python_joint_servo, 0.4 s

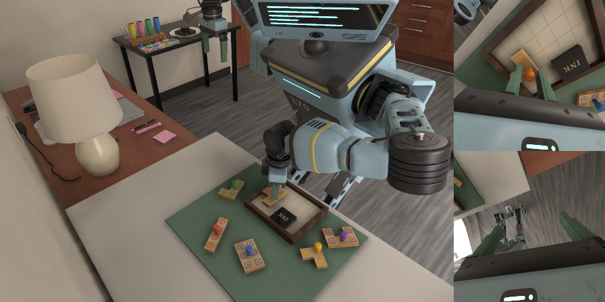R joints 31 131 36 122 142 -92 46, 325 -285 337, 0 0 -100, 0 -100 0, 110. L joints 137 42 -112 127 -87 73 40, 402 159 56, 1 -1 -100, 67 74 -1, 28. Torso joints 350. Base. Camera 833 611 714, -40 -67 -63, -84 54 -5
right.servo_j([0.539, 2.283, 0.620, 2.123, 2.475, -1.600, 0.804])
right.gripper.move(0.110)
left.servo_j([2.400, 0.726, -1.952, 2.220, -1.514, 1.281, 0.705])
left.gripper.move(0.028)
torso.move(0.350)
base.move(0.000, 0.000, 0.000)

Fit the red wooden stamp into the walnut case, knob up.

left.servo_j([2.438, 0.733, -1.928, 2.223, -1.462, 1.307, 0.692])
left.gripper.move(0.040)
